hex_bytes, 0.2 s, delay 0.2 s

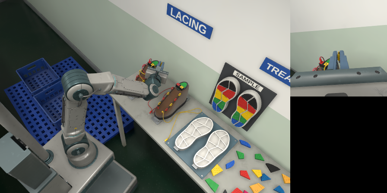R 85 795 831, 29 10 95, 95 10 -30, 7. Camera 1034, 0 79 61, 100 0 0

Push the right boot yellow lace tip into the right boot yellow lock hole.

7A46D889D7568727A7FF5
